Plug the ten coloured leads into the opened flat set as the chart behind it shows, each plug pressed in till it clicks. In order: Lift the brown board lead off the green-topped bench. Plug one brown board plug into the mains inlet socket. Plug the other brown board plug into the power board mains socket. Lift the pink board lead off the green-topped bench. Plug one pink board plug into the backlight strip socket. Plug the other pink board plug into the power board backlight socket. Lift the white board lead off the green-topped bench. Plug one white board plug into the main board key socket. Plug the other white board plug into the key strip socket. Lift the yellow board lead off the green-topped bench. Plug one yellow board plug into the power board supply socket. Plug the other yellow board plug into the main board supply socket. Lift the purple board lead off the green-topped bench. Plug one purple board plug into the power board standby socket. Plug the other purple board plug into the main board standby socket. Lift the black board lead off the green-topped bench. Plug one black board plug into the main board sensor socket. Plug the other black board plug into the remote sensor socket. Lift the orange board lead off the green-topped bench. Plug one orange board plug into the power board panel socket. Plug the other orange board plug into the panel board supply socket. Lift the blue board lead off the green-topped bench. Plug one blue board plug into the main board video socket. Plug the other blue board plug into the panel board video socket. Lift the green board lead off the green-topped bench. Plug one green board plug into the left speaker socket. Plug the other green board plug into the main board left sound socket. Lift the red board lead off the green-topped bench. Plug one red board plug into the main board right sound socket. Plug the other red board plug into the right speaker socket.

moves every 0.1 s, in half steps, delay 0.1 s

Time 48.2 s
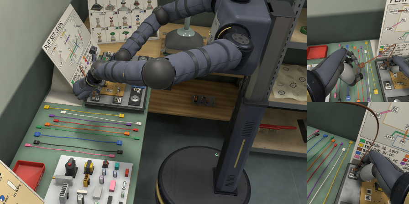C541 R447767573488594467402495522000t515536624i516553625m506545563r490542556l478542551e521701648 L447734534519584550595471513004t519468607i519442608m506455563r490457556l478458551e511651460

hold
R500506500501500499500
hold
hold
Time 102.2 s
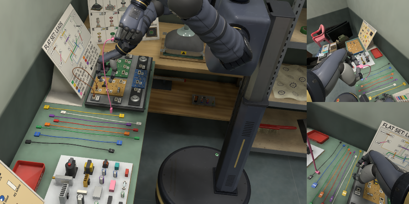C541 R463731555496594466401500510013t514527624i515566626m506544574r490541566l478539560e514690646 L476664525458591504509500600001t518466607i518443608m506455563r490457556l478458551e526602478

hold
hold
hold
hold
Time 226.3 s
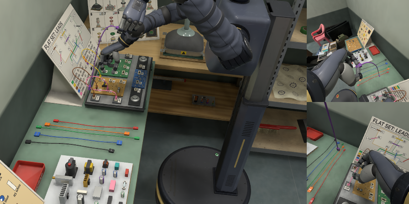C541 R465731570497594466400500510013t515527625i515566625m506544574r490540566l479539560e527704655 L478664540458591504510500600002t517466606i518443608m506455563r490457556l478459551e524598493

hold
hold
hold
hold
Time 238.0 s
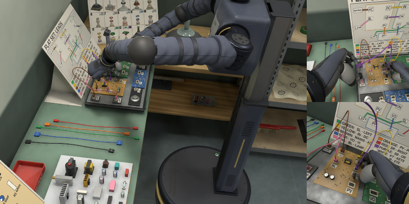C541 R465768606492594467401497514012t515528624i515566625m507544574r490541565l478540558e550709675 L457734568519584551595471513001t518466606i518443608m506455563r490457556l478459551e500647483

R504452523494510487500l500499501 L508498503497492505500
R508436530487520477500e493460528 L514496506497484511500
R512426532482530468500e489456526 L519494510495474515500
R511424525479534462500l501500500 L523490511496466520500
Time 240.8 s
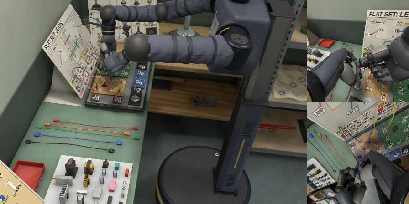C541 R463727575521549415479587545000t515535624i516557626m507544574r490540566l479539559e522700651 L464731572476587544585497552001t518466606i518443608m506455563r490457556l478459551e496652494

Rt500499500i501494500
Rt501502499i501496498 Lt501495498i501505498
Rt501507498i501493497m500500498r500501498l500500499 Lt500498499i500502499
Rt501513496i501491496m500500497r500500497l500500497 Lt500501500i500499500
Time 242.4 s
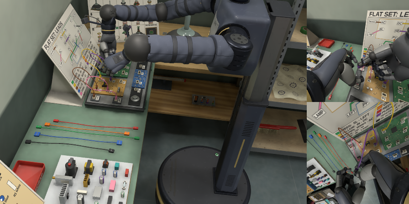C541 R462727578522551416476586546000t514536624i516554626m507544563r490541557l478541551e522699653 L465730571476587544585497552014t518474607i517433608m506457574r490459564l478460558e496652493

R511504566514476525500 L504496496502508496500r500501501
R524514581522466537500t503510497r500502499l500501500 L495502512502514490500r500501501
R529518589525462542500e551488581 L486506526504520486500
R530518591525460542500 L483508534504524483500
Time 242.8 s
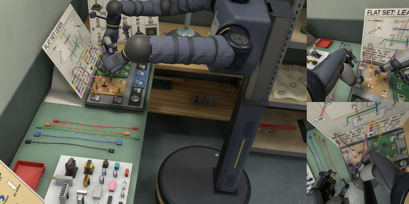C541 R466729595524568430446569548000t515536624i516554626m507545562r490543556l478542551e530697667 L464731573486587547590491543014t518474607i517433608m506457574r490460566l479460559e497651491

R532520590526460541500 L482508537504526483500
R532520587526462541500t501511497i502488496 L482508537504526486500
R527526581525462542500 L481508536504526486500e498492518
R517532570525460542500 L481508536505524485500
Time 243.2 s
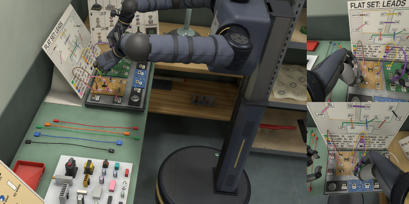C541 R472735615517586452415538538000t515536624i517554626m507545562r490543556l478542551e546694683 L461733582506586550594479525014t518474607i517433608m506457574r490460566l479460559e497650494

R501546552525460542500t502512496i502487495 L484506530505520488500
R484560533523462541500 L489506521503514492500
R471578515521470535500e520520498 L492504512502508496500
R466588504516478526500e504530483 L497502505500504497500
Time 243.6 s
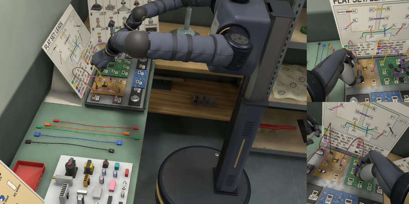C541 R469748624501596471401505515000t515536624i517554626m507545562r490543556l478542551e555696687 L459734587518584551595472513014t518474607i517433608m506457574r490460566l479460559e496650497

R477580499508488515500e498532480 L499500501
R489562499503496506500
R497540500
R500518500
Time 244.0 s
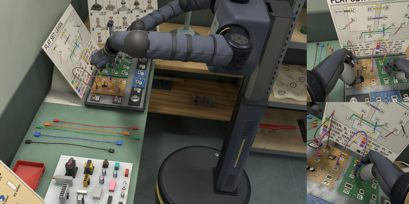C541 R466762624496597475400498509000t515536624i517554626m507545562r490543556l478542551e555701684 L459734587519584550595471513014t518474607i517433608m506457574r490460566l479460559e496650497

R500506497
R499502499
hold
hold
hold
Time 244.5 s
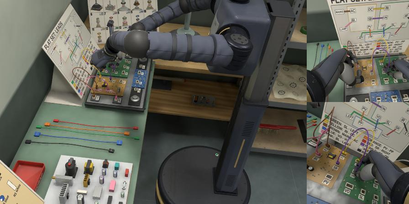C541 R466763624496597474400498510000t515536624i517554626m507545562r490543556l478542551e555702684 L459734587519584550595471513014t518474607i517433608m506457574r490460566l479460559e496650497

hold
R499504501501508501500
R499510501500514503500
R500512500499510501500
R500510500500504500500
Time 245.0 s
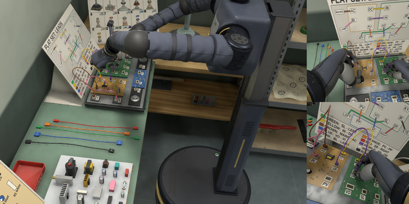C541 R466764624493596475401497516000t515536624i517554626m507545562r490543556l478542551e555704683 L459734587519584550595471513014t518474607i517433608m506457574r490460566l479460559e496650497

R499508501
R500508500
R500508500
hold
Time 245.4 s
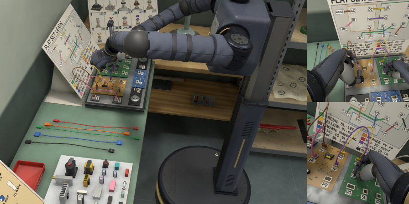C541 R465766624493597475401497517000t515536624i517554626m507545562r490543556l478542551e555705682 L459734587519584550595471513014t518474607i517433608m506457574r490460566l479460559e496650497

hold
R501508499t501514495i502485494m500500501 L504500483497494500500
R501512499t502521492i503479490r500500501 L509500462493488498500
R503516500i504478490 L513498437487480498500
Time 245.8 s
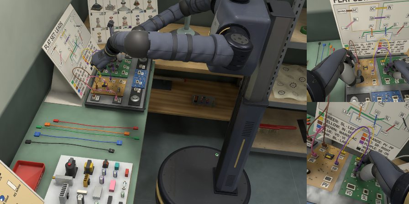C541 R465766624493596475401497516000t515536624i517553626m507545563r490543556l478542551e555705682 L460734583517585549594471518014t518474607i517433608m506457574r490460566l479460559e496649495

R503520503t503522492 L516498416483470496500
R503520503r500500499 L520500399480464496500e513470461
R503520503 L522502389478462496500e516468458
R501512501 L523500385476460494500e518472457
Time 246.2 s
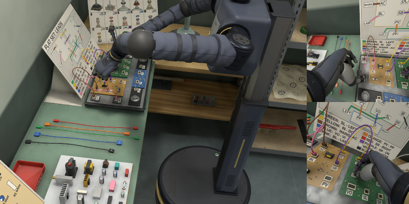C541 R465768624492596475401496516000t515537624i517554626m507545563r490543556l478542551e556705681 L464734562507591540586474545014t518474607i517433608m506457574r490460566l479460559e499644486

R501504501 L522500384476458494500e518492449
L522504384476460494500e519504446
L523514388478460493500e517510453
L521528395479462495500e514532455
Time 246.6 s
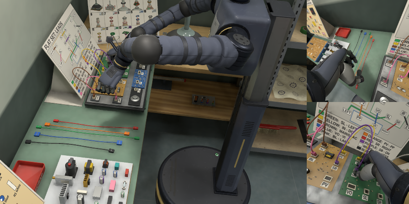C541 R465767624493596475401497516000t515537624i517554626m507545563r490543556l478542551e556705682 L468735536501597526567480572014t518474607i517433608m506457574r490460566l479460559e503643475

L521544401479464495500e511546461
L518562406479466495500e509562468
L516574410480468496500
Re500500500 L516580416483470496500e510568478
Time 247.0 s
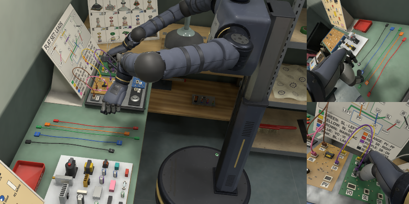C541 R465767624493596475401497516000t515537624i517554626m507545563r490543556l478542551e556705682 L473747515499599511545490589014t518474607i517433608m506457574r490460566l479460559e506655468

L514582420483472496500e511568482
L514590431485476498500
L509592447489482499500e505566503
L504580472494490500500e508566503
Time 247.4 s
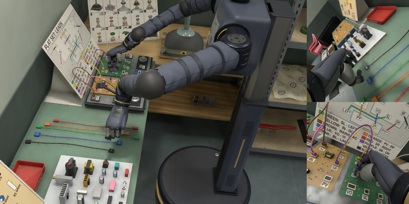C541 R465767624493596475401497517000t515537624i517554626m507545563r490543556l478542551e556705682 L475767499500600501528499596014t518474607i517433608m506457574r490460566l479460559e507670466

L502562490
L500540500
L500522503
hold
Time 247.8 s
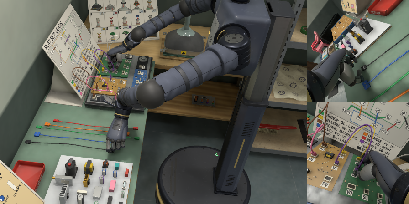C541 R465767624493596475401497517000t515537624i517554626m507545563r490543556l478542551e556705682 L476776498500600500527500596014t518474607i517433608m506457574r490460566l479460559e508677468

hold
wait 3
L497500500
hold
hold
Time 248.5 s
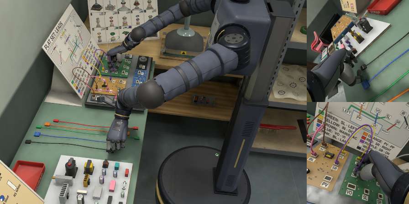C541 R465767624493596475401497517000t515537624i517554626m507545563r490543556l478542551e556705682 L475776498500600500527500596014t518474607i517433608m506457574r490460566l479460559e508677468

hold
Rt502519493i503481492r500500501 L500512500500496500500
Rt501508497i501493496m500499504r500500503l500500502 L499526499499492499500
Rt501496500i499506499m500500507r500498507l501497505 L499532499499494499500
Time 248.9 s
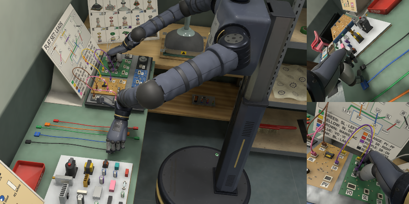C541 R466767624493596475401497517000t515537624i518554626m507545564r490543557l478542551e556705682 L475779498500600500524500597014t518474607i517433608m506457574r490460566l479460559e508679469

Rt500491500i498511499m500499509r500497508l501497507 L499530501
Rt500491500i498512500r500498506 L500522500
Ri498507500m500499504r500499503l500500504 L500514500
Rt500498500i499502500r500500502l500500502 Lt500499500
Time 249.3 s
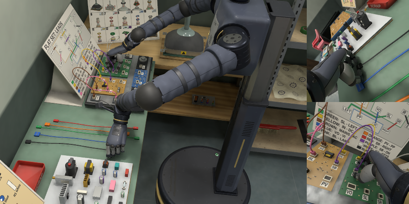C541 R466768624493597475401497517012t515528624i515566625m507543573r490540565l479539559e556705681 L475784498500600500523500597014t517474607i517433608m506457574r490460566l479460559e507682471

hold
hold
Rt500501500 Lt499499499
hold
